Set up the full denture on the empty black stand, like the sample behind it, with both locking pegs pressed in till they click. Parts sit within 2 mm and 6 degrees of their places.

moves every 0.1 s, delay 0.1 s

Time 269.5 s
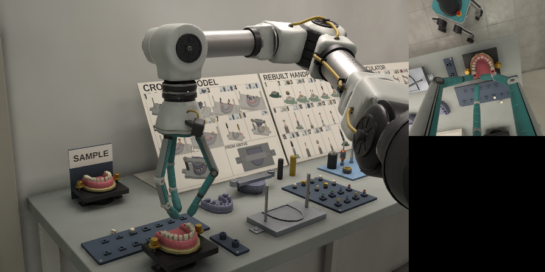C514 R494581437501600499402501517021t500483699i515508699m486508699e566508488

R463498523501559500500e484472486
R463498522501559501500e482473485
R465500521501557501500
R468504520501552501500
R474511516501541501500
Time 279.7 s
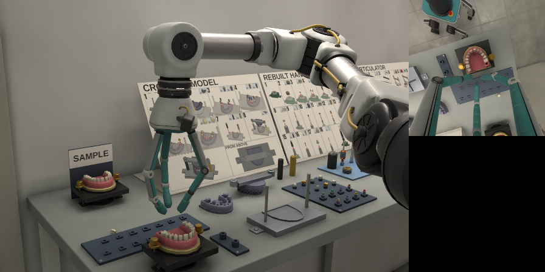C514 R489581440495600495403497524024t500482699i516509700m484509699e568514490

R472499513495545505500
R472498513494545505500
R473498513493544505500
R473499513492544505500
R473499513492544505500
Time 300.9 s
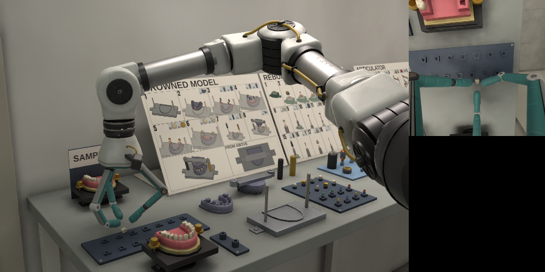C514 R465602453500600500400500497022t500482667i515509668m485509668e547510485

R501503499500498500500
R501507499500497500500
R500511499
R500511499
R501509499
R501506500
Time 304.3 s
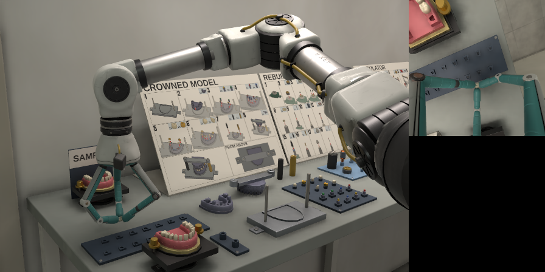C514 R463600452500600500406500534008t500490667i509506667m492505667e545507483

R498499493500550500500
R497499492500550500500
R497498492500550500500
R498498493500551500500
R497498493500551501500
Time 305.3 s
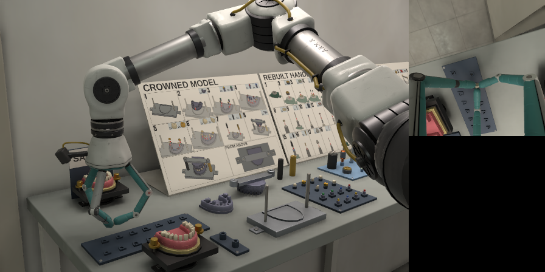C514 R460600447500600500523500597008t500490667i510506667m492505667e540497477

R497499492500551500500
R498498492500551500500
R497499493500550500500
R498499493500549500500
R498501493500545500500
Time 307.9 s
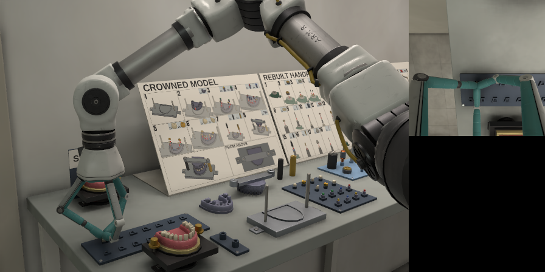C514 R458604442500600500599500511000t500494668i506503667m495503668e532487466

Rt500489500i509505501m490506500
hold
hold
Ri501501500
hold
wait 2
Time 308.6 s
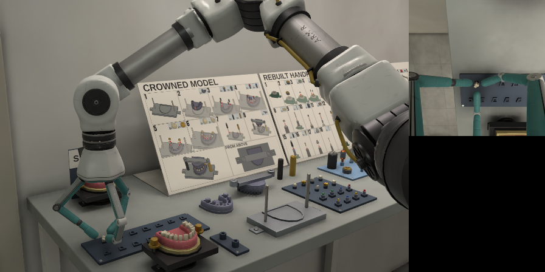C514 R458605442500600500599500511022t500482667i515509668m485509667e532487466

R501486499
R501473499
R501463499
R501461499
R501461499
R501461499
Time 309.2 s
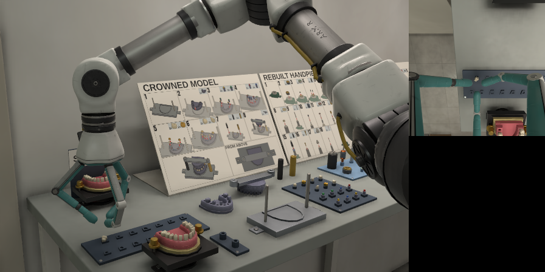C514 R458595442500600499599500511022t500482667i515509668m485509667e536483466

R501460499
R501462499
R501473499
hold
hold
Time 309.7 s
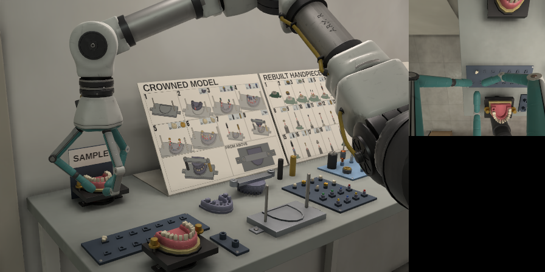C514 R458580442500600500599500511022t500482667i515509668m485509667e541479465

hold
R501498499
hold
Rt500497504i502501504m498501504
Rt500480519i516509519m484509519
Rt500452530i541523530m460523530
Rt500436524i551529525m450529525
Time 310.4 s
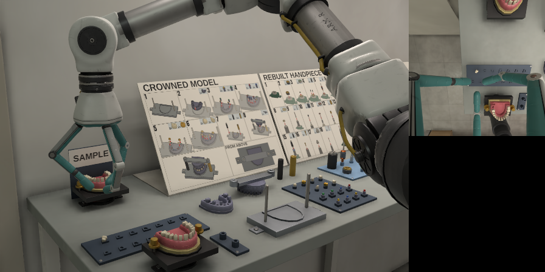C514 R458579442500600500599500511036t500475676i521512676m479512676e541478465

Rt500450510i542524511m458524511
Ri523513501m477513502
Rt500491500i513508499m487507499
hold
Rt500498500
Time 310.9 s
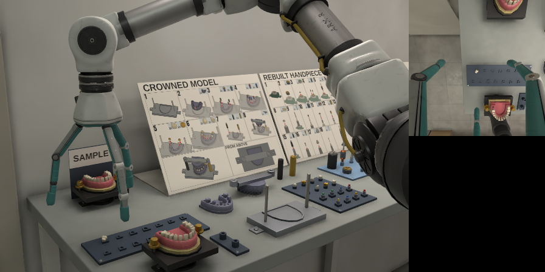C514 R458579442500600500599500511174t500405700i580546700m420546700e541478465

R501499500498503500500t500506500i493496500m505497500
R501499501493507500500t500512500i489494500m510494500
R501499503488511500500t500511500i491495500m510495500
R501499504485514500500t500510499i491495499m509495499
R501499504484515499500t500510500i491494500m509495500
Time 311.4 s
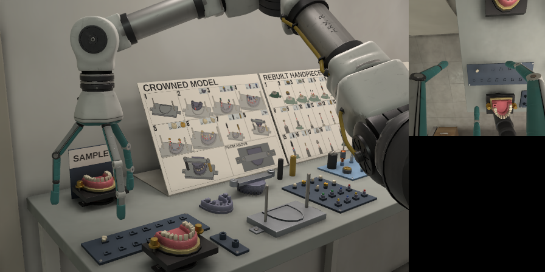C514 R458579442500600493600500505156t500415700i573543700m427542700e542481467

R501499503484515499500t500511500i491494500m510494500
R501499502484515498500t500512500i490494500m510494500
R502500503484514497500t500511500i490495500m510494500
R501500503485514496500t500511500i490495500m510494500
R501500503484514496500t500511500i490494500m510494500
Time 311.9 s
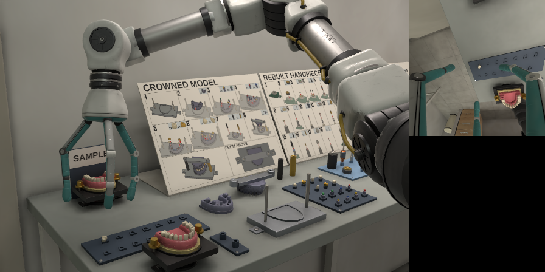C514 R458579442498596471599497484120t500434700i558533700m443533700e547490476

R501500503484514495500t500511500i490494500m510494500
R502500503484513494500t500511500i490494500m510494500
R501500503484513494500t500512500i490494500m510494500
R501500502484513493500t500512500i490494500m510494500
R501500502484512493500t500512500i490494500m510494500
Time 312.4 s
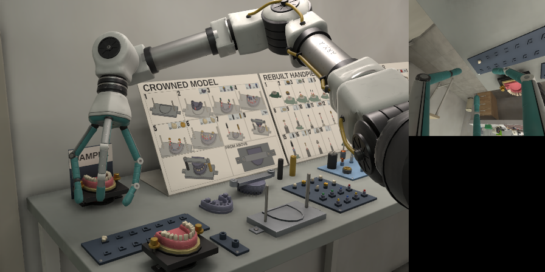C514 R457579443497587450593484467083t500452700i542524700m459524700e549500482

R501501502484512492500t500512500i489494500m511494500
R501501502487509493500t500512500i489494500m511494500
R502500501492506496500t500513500i489494500m511494500
Rt500513500i489494500m511494500
Rt500511500i489494500m510494500
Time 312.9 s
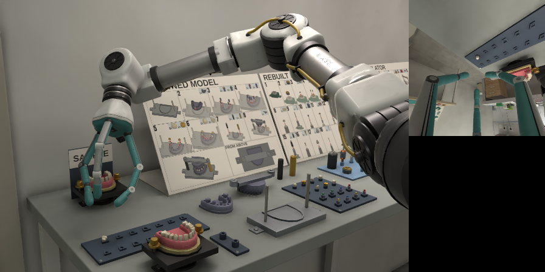C514 R457579443496575434585467458043t500473700i525514700m476514700e550508485

Rt500508497i490494497m510494497
Rt500502500i499499500m501499500
Rt500503499i496498499m504498499
Rt500511497i487492496m513493496
R502498498t500502500i498498500m502499500
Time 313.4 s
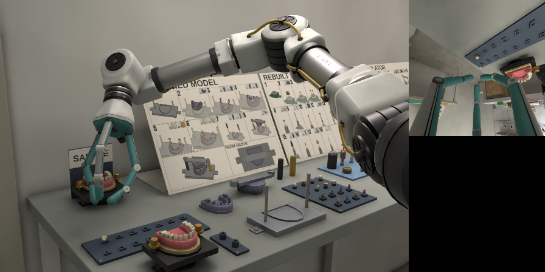C514 R457579443496574433584467458019t500485699i514508699m486508699e550508485

Rt500495502i505503502m495503502
hold
hold
hold
hold
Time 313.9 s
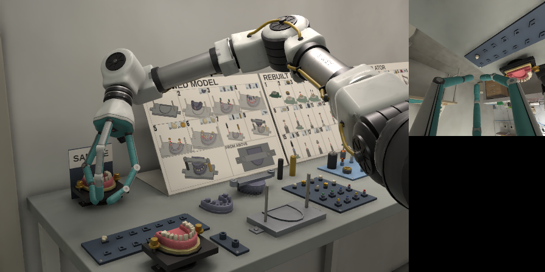C514 R457579443496574433584467458019t500484699i514508699m486508699e550508485

R502513499
R502527499
R502540499
R501540499
R501528499
R502514499
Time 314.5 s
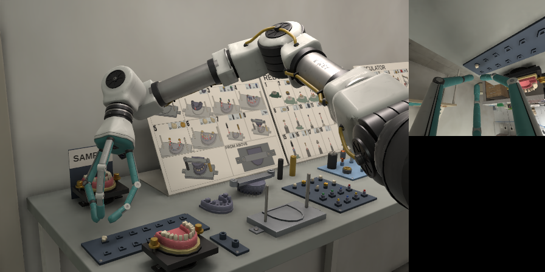C514 R457590443496574433584467458019t500484699i514508699m486508699e549512486

hold
hold
hold
R502503498
R502507498500501500500
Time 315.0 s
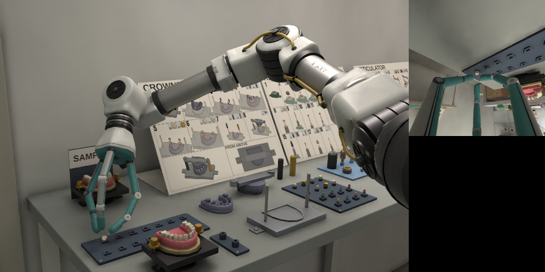C514 R458594443496574433584467458019t500484699i514508699m486508699e548514486

R502510498
R501509499
R501507499
R501504499
R502502499
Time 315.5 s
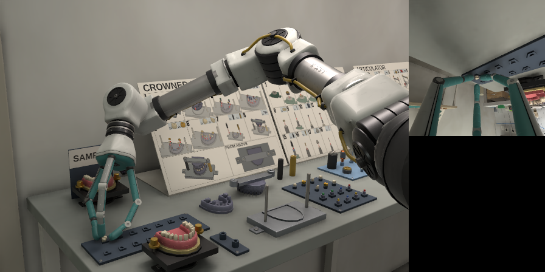C514 R457598443495574433584467457019t500484699i514508699m486508699e548515487

hold
hold
Rt500504500i496497500m504498500
hold
Rt500504500i496497500m504498500
Rt500504500i496497500m504498500
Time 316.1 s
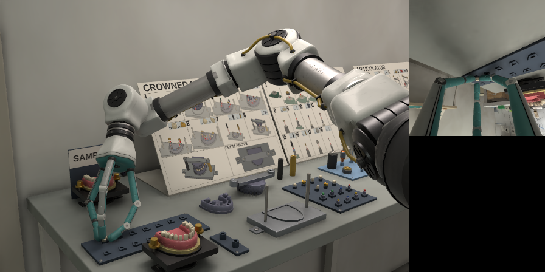C514 R458598443495574433584467457011t500489699i511507699m490506699e548515487

Rm504498500
Rt500504500i496496500m504497500
Rt500499500i495496499m504497500
Rm504497500
Rt500501500i498497499m501499500
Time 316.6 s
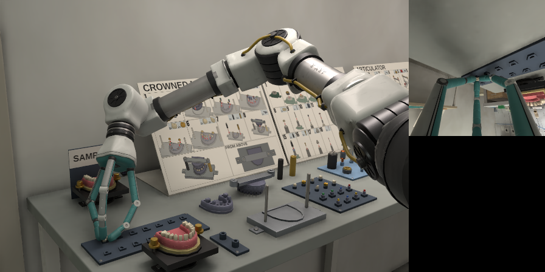C514 R458598443495574433584467457006t500491699i510507700m495503700e548515487

Rt500503499i496497498m502499498
hold
hold
Ri496496499
hold
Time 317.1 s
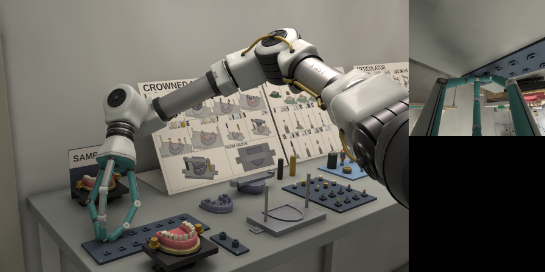C514 R458598443495574433584467457005t500491699i510507700m495503699e548515487

hold
R501498498
R501496498
R501493498
R502491498
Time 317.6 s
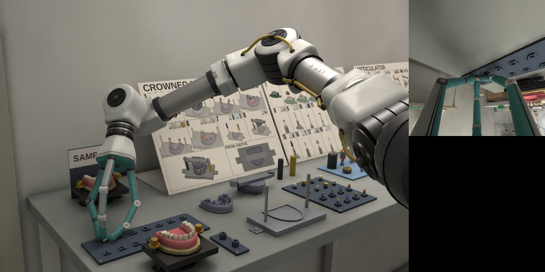C514 R457598443495574433584467457005t500491699i511507700m495503699e547515487

R502488498m501499500
R502488498i495496498
R502490499
R502494499
hold
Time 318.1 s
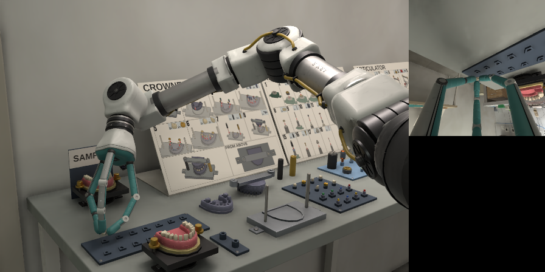C514 R458594442495574433584467457005t500491699i510507700m495503699e548514487

hold
R500495500501506490500
R500493501503514479500
R498492502505522468500
R497494502507527462500
R497496502509530459500
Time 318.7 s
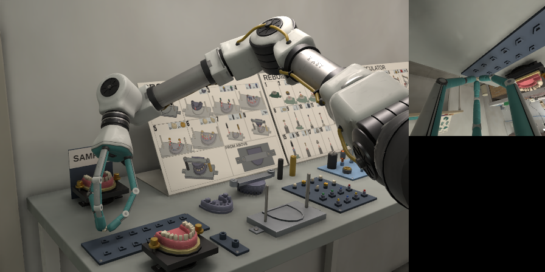C514 R458593443501576435570453446005t500491699i510507700m495503699e543508483

R497498502511531458500
R497498502513532458500
R498498503515532458500
R497498503517532459500e454502465
R497499503519532460500e458514473
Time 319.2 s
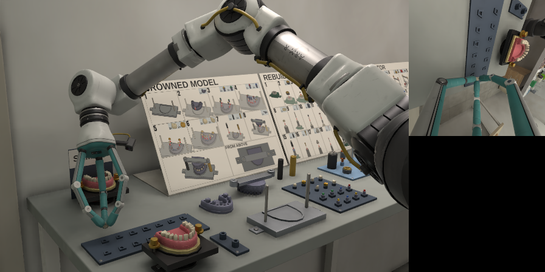C514 R457592445521579442504440420005t500491699i510507700m495503699e524497468

R497499503521532461500e463523480
R498499503523532461500e465528482
R498499502525531462500e467531482
R498500502526531463500
R498501502527530465500e466537479
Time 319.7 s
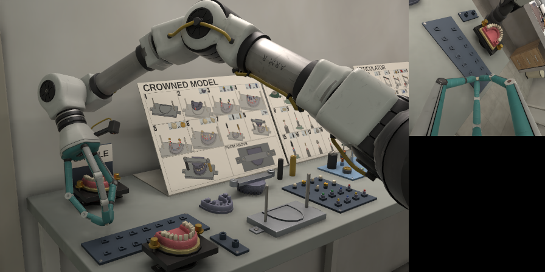C514 R457592448542577451441481421005t500491699i510507700m495503699e509503458

R499502502527528467500
R499505501523522473500
R500509501518516480500
R501514500511509489500
R502517499
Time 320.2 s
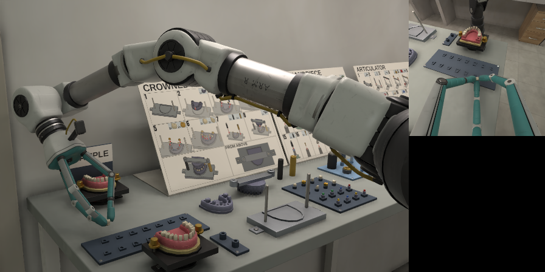C514 R456594450558570458421536451005t500491699i510507700m495503699e498515450

R503513499502502499500
hold
hold
R502499499500500500500
hold
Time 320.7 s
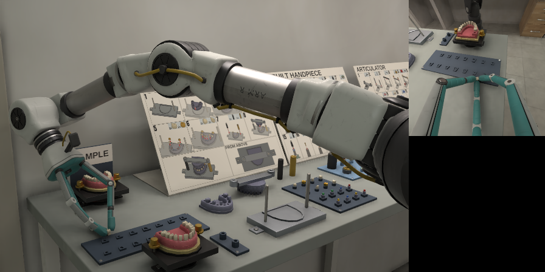C514 R457599450559569459421542456005t500491699i510507700m495503699e496519449

hold
hold
R502499498
R502500498
R502501498
R502501499
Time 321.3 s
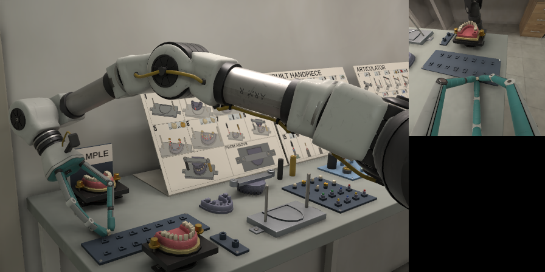C514 R456599450560569459421542456005t500491699i510507700m495503699e496519449

R502501499
R502501499
hold
R503501499
hold
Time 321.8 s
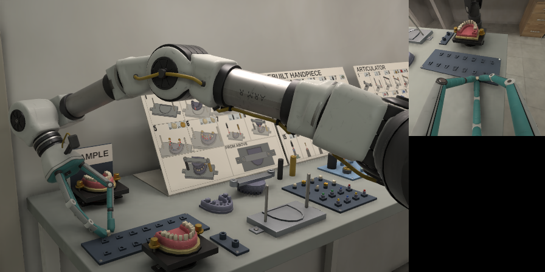C514 R456600450560569459421542456005t500490699i510506700m496502699e496520449

hold
hold
Rt500502500i497498499
Rt500501500i499500500
Rt500499500i501501500m499501500
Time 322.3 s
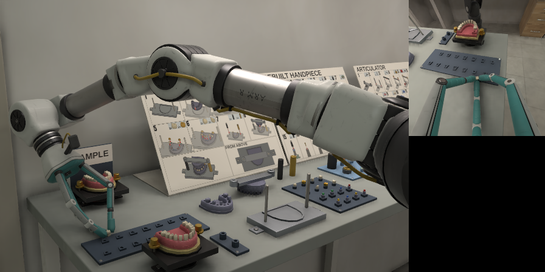C514 R456600450559569459421542456005t500490699i511506700m496502699e496520449

Rt500498500i501501500m498501500
Rt500497500i502501500m496502501
R503499498t500497500i502501500m495503501
Rt500496499i503502499m488507501
Rt500497500i502501499m486508502
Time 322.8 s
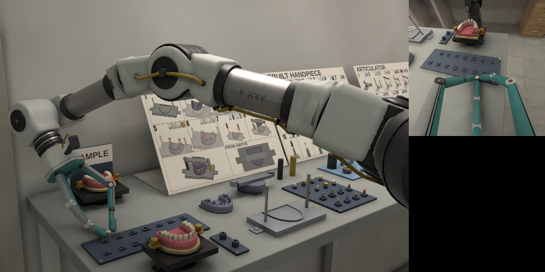C514 R456600450559570459421542456009t500487699i513508701m497502698e496520449

Rm484509502
Rm484510503
Rm484510503
Ri499500500m483511504
Rm483512504
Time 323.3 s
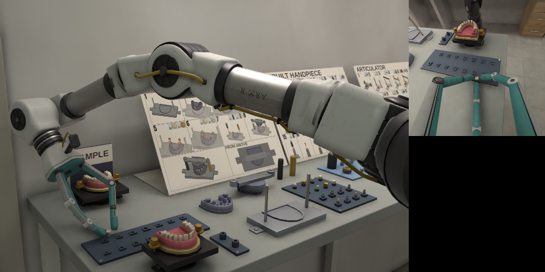C514 R456599449559570460420542456016t500483699i515509700m491504697e496519449

Rm482512505
Rm481513505
Rm481513505
Rm480514505
R502499500m479515505
R502496500m478515506
R502492500m478516506
R502491500m479514505
